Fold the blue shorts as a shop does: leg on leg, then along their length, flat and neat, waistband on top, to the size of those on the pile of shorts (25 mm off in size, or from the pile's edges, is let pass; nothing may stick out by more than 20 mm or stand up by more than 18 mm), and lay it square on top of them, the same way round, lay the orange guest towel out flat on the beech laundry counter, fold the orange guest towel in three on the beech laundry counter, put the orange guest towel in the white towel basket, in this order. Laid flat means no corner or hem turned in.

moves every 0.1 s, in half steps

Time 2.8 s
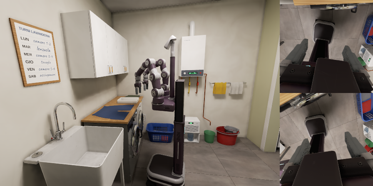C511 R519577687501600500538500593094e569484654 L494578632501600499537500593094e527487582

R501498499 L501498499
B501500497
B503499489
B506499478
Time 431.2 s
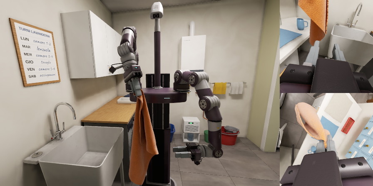C511 R494532389523591466550459424007e484445470 L542620410400500500500500600037e597553425

hold
hold
hold
hold
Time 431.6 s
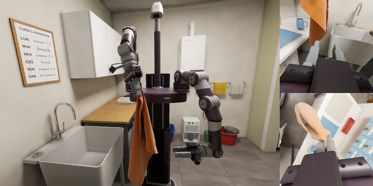C511 R494532389523591466551459424007e484445470 L542620410400500500500500600037e597553425

hold
hold
hold
hold
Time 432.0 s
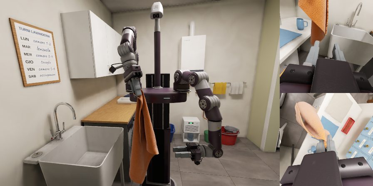C511 R494532389523591466551459424007e484445470 L542620410400500500500500600037e597553425

hold
hold
hold
hold
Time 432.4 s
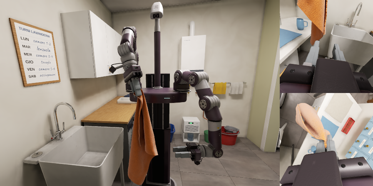C511 R494532389522591466550459424007e484445470 L542620410400500500500500600037e597553425

hold
hold
hold
hold
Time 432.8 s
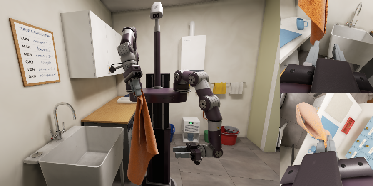C511 R494532389522591466550459424007e484445470 L542620410400500500500500600037e597553425

hold
hold
hold
hold
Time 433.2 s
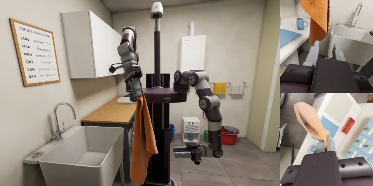C511 R494532389523591466550459424007e484445470 L542620410400500500500500600037e597553425

hold
hold
hold
hold
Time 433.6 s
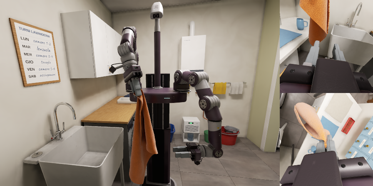C511 R494532389522591466550459424007e484445470 L542620410400500500500500600037e597553425

hold
hold
hold
hold
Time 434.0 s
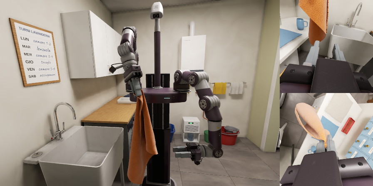C511 R494532389523591466550459424007e484445470 L542620410400500500500500600037e597553425

hold
hold
hold
hold
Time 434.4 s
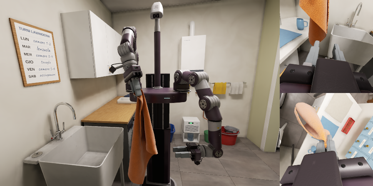C511 R494532389523591466550459424007e484445470 L542620410400500500500500600037e597553425

hold
hold
hold
hold
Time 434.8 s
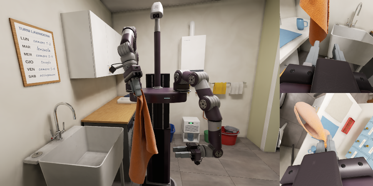C511 R494532389523591466550459424007e484445470 L542620410400500500500500600037e597553425

hold
hold
hold
hold
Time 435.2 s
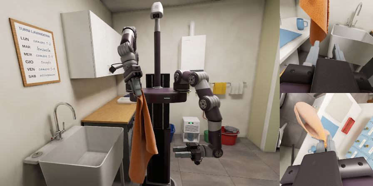C511 R494532389523591466550459424007e484445470 L542620410400500500500500600037e597553425

hold
hold
hold
hold
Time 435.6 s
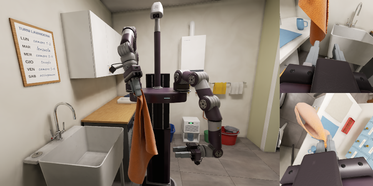C511 R494532389523591466550459424007e484445470 L542620410400500500500500600037e597553425

hold
hold
hold
hold
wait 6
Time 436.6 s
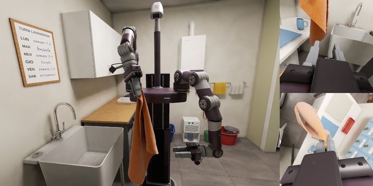C511 R494532389522591466550459424007e484445470 L542620410400500500500500600037e597553425

hold
hold
hold
hold
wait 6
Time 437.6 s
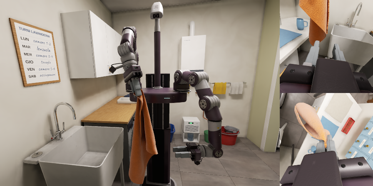C511 R494532389523591466550459424007e484445470 L542620410400500500500500600037e597553425

R496498507500508500500 L497498503508490500500
R495496512500516500500 L497496503517480496503
R494494516500518500500 L497494503521476495500
R494492516499520501500 L496492504522476493500
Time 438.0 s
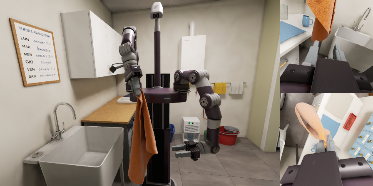C511 R493531391519591464542459419007e484444472 L542619410401504487486488598040e598550425

R492494517500520500500 L495492503525478490500
R491494516499520499500 L496492502525478487503
R490494518499520499500 L494492500525480484500
R490494518500520500500 L493492502523482480500
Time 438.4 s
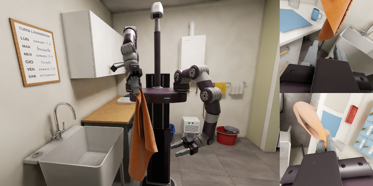C511 R492531394513591461530458414007e485443476 L541618410405517473469473591043e598541424

R490492520500518500500 L495490503523484477500
R490492520500518500500 L495490503521488473503
R490492523500520500500 L493490505518492471500
R490492523500520500500 L492490503515494468500
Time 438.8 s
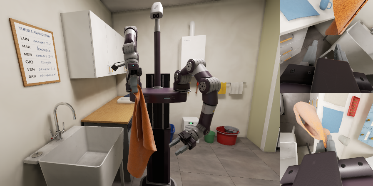C511 R490529398507591459517459411007e485441481 L540616411413540470456468584046e594527422

R488492522499518501500 L492490503514498467500
R488492522499518501500 L492488503511500467503
R489492525500520500500 L493488502508502464500
R489492525500520500500 L492490503506504463500
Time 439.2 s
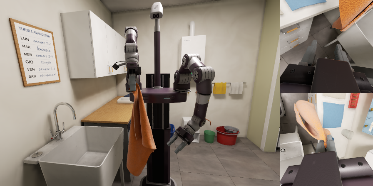C511 R488528402501591458505458409007e485440486 L539615411427562473448474581049e584512421

R489492525500520500500 L492488503505504464500
R489492525500520500500 L492488503502504464503
R489492525500520500500 L492488503502504464500
R489492525500520500500 L492488503504504466500
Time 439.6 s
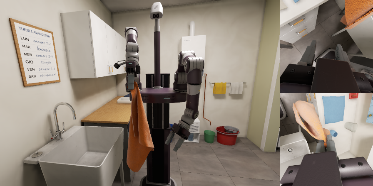C511 R485527407495591458492458410007e485439491 L537613411444580477445486582052e572499424

R489492525500520500500 L492488503502504467500
R490492526500520500500 L492490503501504469503
R489492525500518500500 L492490503501502472500
R489492525500518500500 L493488505503500473500
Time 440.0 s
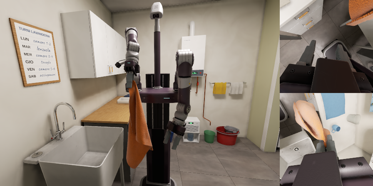C511 R483525411489591459479458412007e485439495 L536611412462590479445496583055e561491429

R490492526500520500500 L493488505503498476500
R491490525500520500500 L492488503503498479504
R491490525500520500500 L493488505505496480500
R490492523500520500500 L495488503505496480500
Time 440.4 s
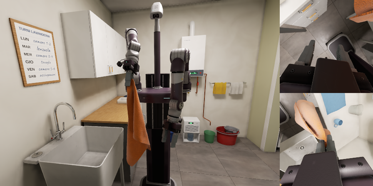C511 R481524416483590461467457416007e485439499 L535609412478596481443503582059e554486434

R490494523500520500500 L495490503505494483500
R491492522500520500500 L493490502505494486503
R493492520500518500500 L493490505508494488500
R493492520500520500500 L495490503506494490500
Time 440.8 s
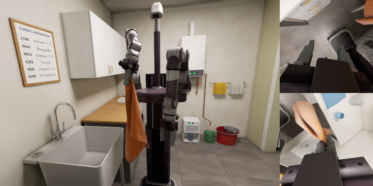C511 R479523420478590463456457421007e485439502 L533607413488598485440505580062e550483437

R493494520500520500500 L496492502508494491500
R493494520500520500500 L495492503508496491503
R492494517500518500500 L495492503509502492500
R492494517500520500500 L496492502508506494500
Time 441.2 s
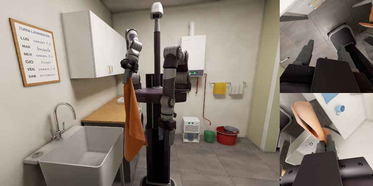C511 R477521424473590466445457429007e484439504 L532605413495599491440504580065e545481433

R494494516500520500500e500502503 L496492502508508494500e472486459
R495494517500520500500e499504501 L497494503507506495503e474488466
R497494516500520500500 L500496506507506495500
R495496514499520499500 L499496504507506495500
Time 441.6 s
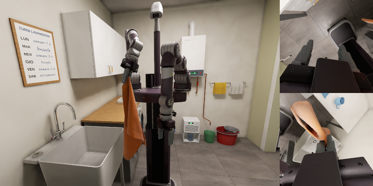C511 R475521426468590471435456438007e484439505 L531604413498600496444503583068e540478427

R496496513499520499500 L496494504508506497500
R498496511500518500500 L496494504507506498500
R500496508500512500500
hold
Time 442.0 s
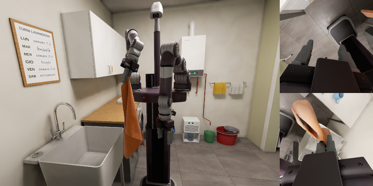C511 R474520428465590473429456445007e484439505 L531603413500600499446501584068e540478427

hold
hold
hold
hold
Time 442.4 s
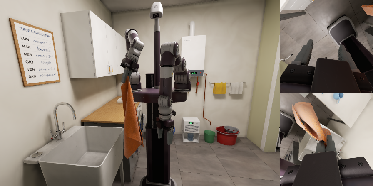C511 R474520428465590474429456445007e484439505 L531603413500600499446501584068e540478427

hold
hold
hold
hold
